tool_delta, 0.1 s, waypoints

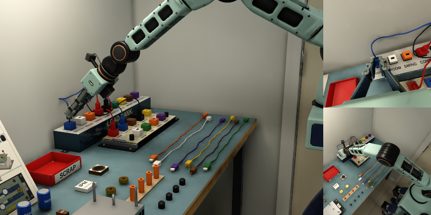R -290 354 1255, -65 70 28, 42 2 91, 13. Base. Camera 479, 0 27 96, 100 1 0

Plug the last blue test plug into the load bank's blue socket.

R488499508499499498487 B501499500
